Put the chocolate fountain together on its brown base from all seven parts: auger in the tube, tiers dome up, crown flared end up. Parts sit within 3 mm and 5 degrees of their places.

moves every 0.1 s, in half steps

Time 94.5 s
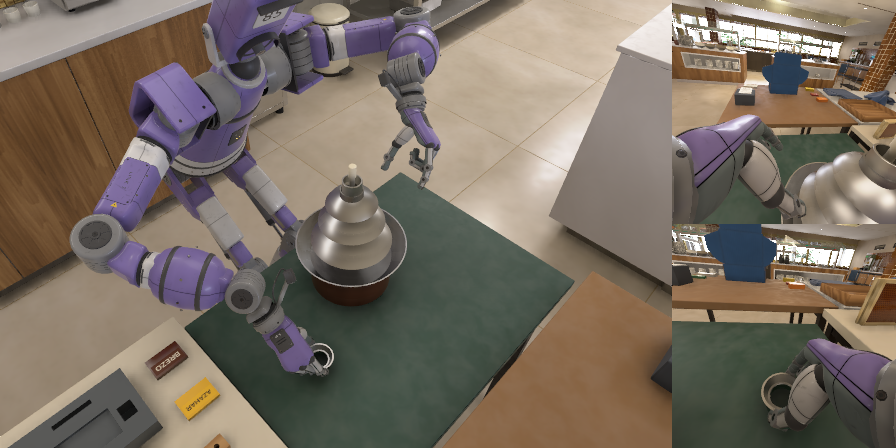C547 R485736375543588517537500407027t515517624i515574625m506543566r490541558e382679406 L531677451459577451424500565053t515500625i515407626m506456574r490460566e545653565

R500496500
R500486500
R500472500m500501498r500501499
R500450503500498500500
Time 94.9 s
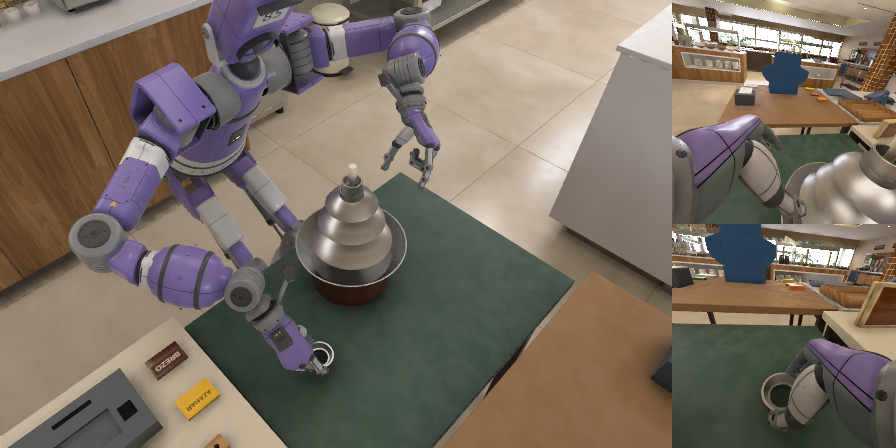C547 R485733375544588517537500407027t515517624i515574625m506544564r490542556e382678406 L531677451459577451424500565053t515500625i515407626m506456574r490460566e545653565

R501430506
R503410510500496500500
R505396516500492500500
R509390527500488500500e499462494
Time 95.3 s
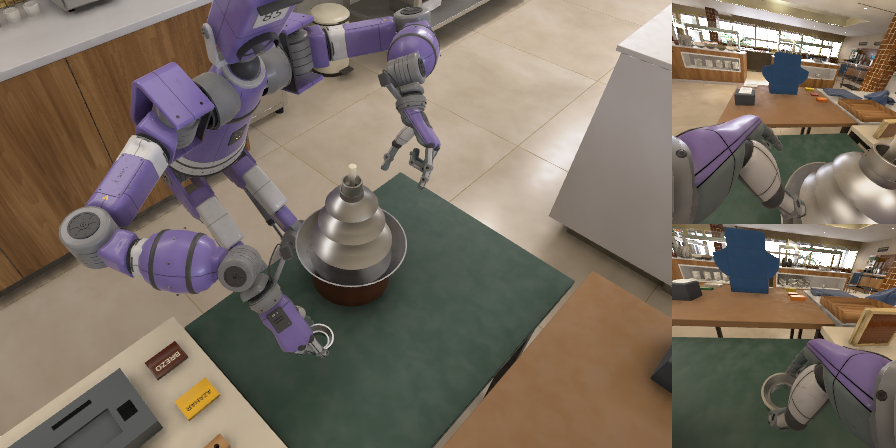C547 R485716377543588519540500408028t515517624i515574625m506544563r490543556e380673406 L531677451459577451424500565053t515500625i515407626m506456574r490460566e545653565

R511390534500486500500
R514388541500484500500
R514392547500482500500
R516396548500482500500
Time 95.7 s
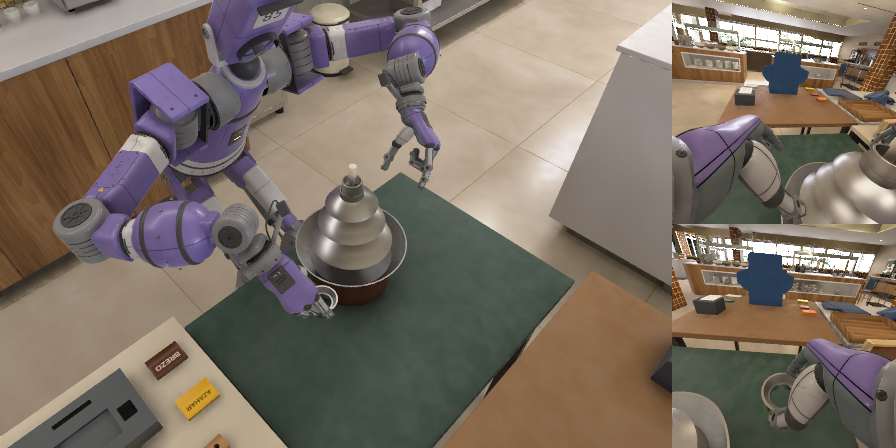C547 R488694385541588523549499413028t515517624i515574625m506544563r490543556e382667404 L531677451459577451424500565053t515500625i515407626m506456574r490460566e545653565

R516398551502482501500
R516400551502484501500
R516400551501484498500
R517396553501484498500e543466490
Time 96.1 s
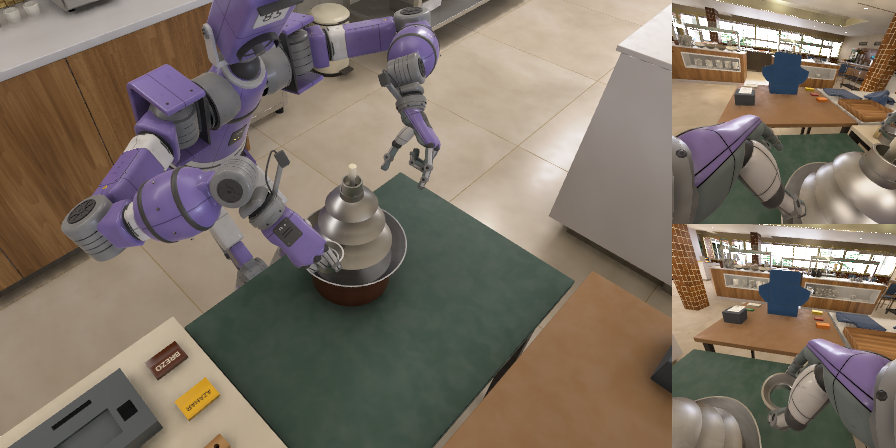C547 R491673396538588528559500420028t515517624i515574625m506544563r490543556e389663402 L531677451459577451424500565053t515500625i515407626m506456574r490460566e545653565

R517398553500484500500e547462491
R518402555500484500500e553460493
R521406562500482500500e564458496
R525418575500484500500e560460501
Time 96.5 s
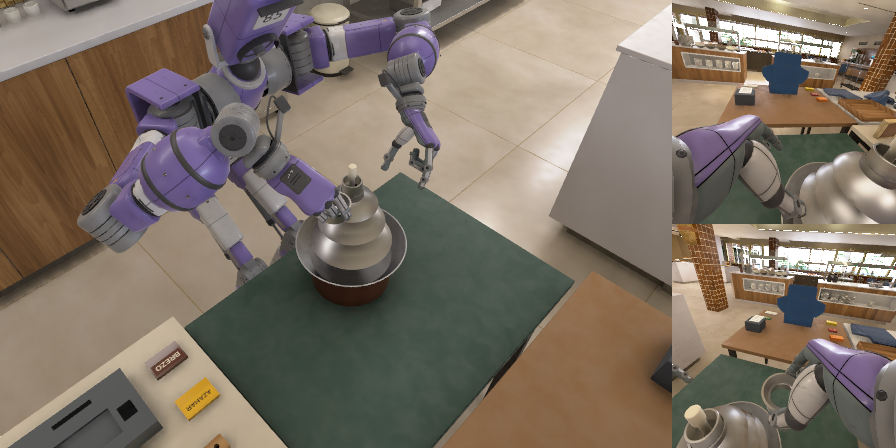C547 R495653407534588532568500427028t515517624i515574625m506544563r490543556e400655401 L531677451459577451424500565053t515500625i515407626m506456574r490460566e545653565

R529438590500484500500e559464503
R531472597500486500500e553476503
R529508596502490501500t500522496m500501500e542492502
R522536576500494500500
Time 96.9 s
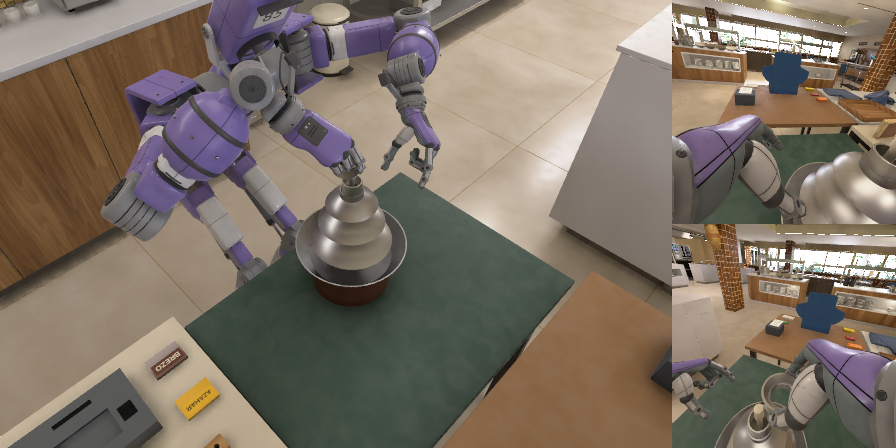C547 R500646427531588535575500434028t515516624i515574625m506545563r490543556e411649402 L531676451459577451424500565053t515500625i515407626m506456574r490460566e545652565

R513556543
R505550516
R500532503
R500514500
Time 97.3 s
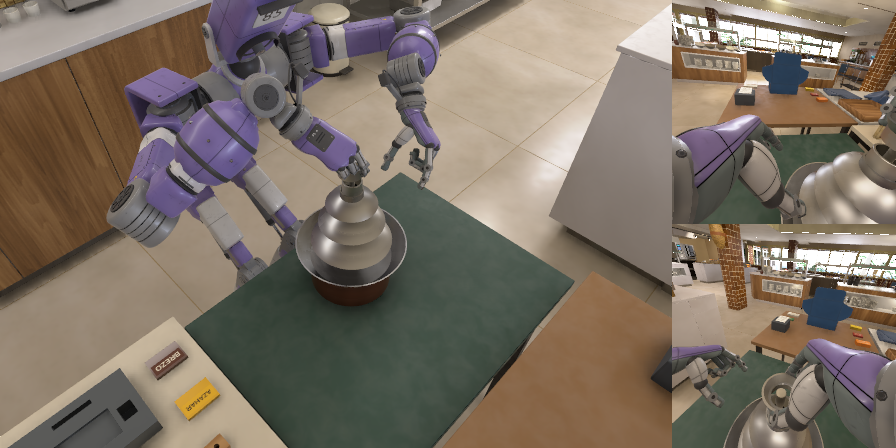C547 R502655433531588535576500435028t514516624i515574625m506545563r490543556e412653401 L531677451459577451424500565053t515500625i515407626m506456574r490460566e545652565

R500504500t503522496
hold
hold
R500504500503500500500
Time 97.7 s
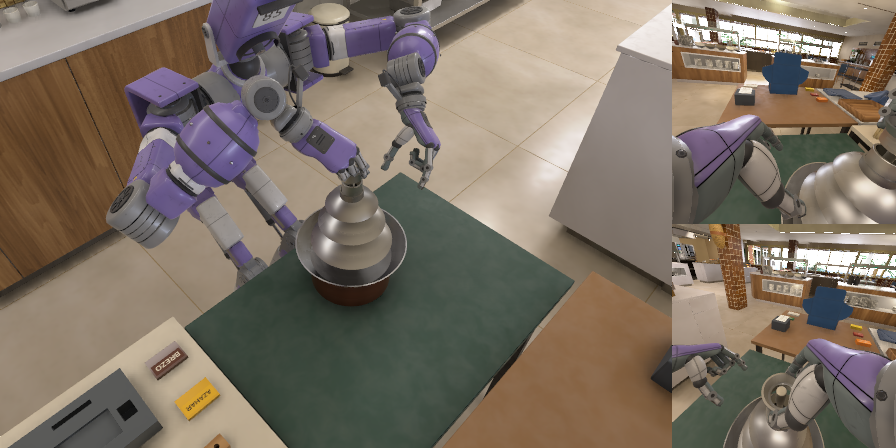C547 R502656433531588535576500435028t515516624i515574625m506545563r490543556e411653401 L531677451459577451424500565053t515500625i515407626m506456574r490460566e545652565

R501508498505500496500
R501514498508500496500
R501518498509500495500
R502518501
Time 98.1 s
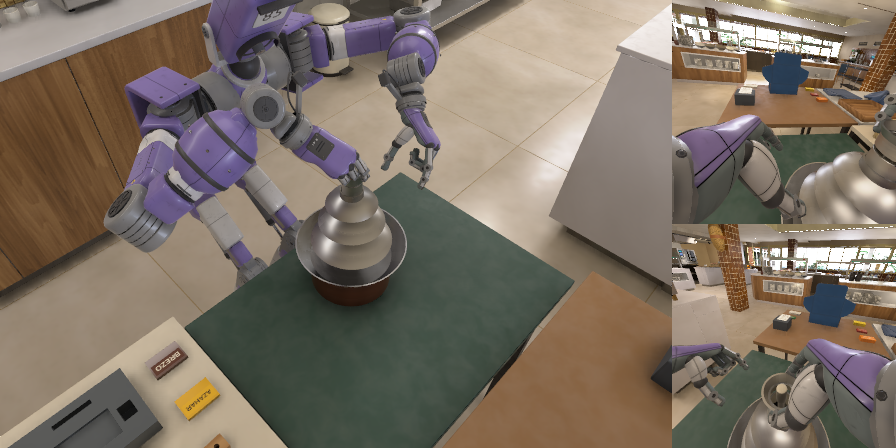C547 R502658433533586540576501435028t515516624i515574625m506545563r490543556e409656401 L531677451459577451424500565053t515500625i515407626m506456574r490460566e545652565

R500516500
R500518500
R500522500
R500516500
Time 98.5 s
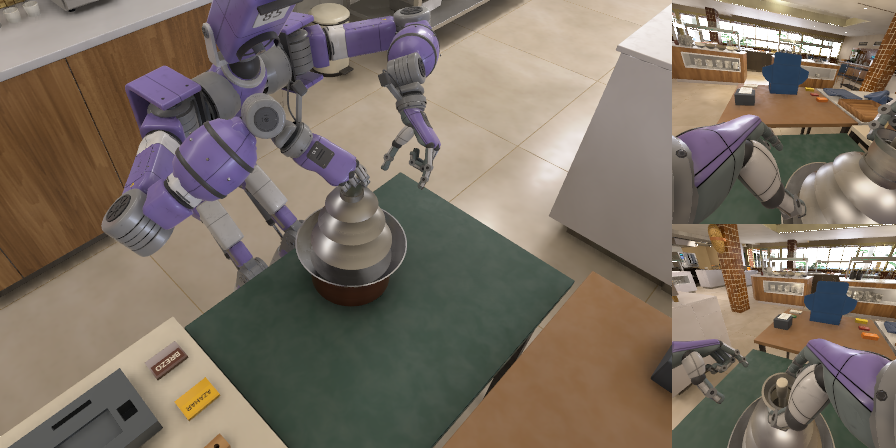C547 R503662433534585540576501435028t515516624i515574625m506545563r490543556e408659401 L531677451459577451424500565053t515500625i515407626m506456574r490460566e545652565

R500508500
hold
hold
Rt500511499i501488498
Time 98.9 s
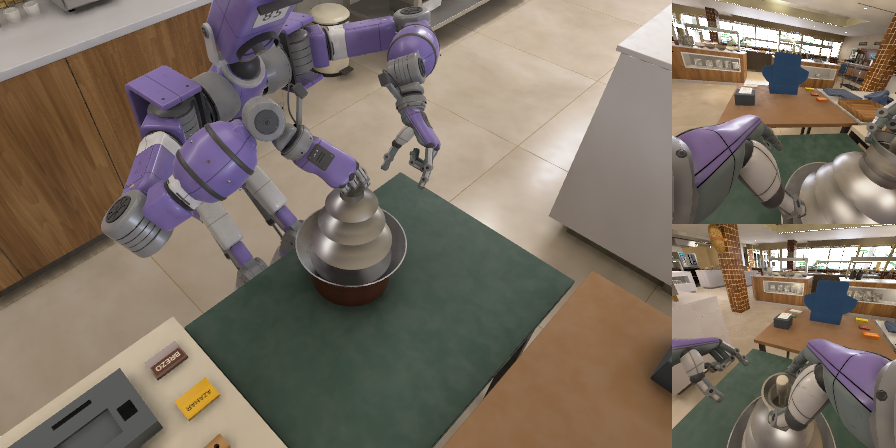C547 R503663433534585540576501435028t515516624i515574625m506545563r490543556e408659401 L531677451459577451424500565053t515500625i515407626m506456574r490460566e545652565

Rt499500500i500500501
Rt500499500i500501500
Rt500499500i500501500
Rt500498500i500501500
